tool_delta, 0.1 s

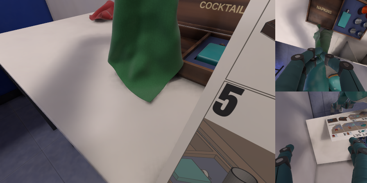R 419 -293 -225, 0 100 0, -69 0 72, 126, tips 0 -75 146, 12 74 147, -12 74 147. L 10 -155 267, -4 100 -8, 92 0 -40, 0, tips 0 5 146, 12 -4 147, -12 -1 147. Base. Head 46 43. Camera 182, 0 68 73, 100 0 0

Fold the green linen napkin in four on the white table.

Lt500475485i500521488m500518490
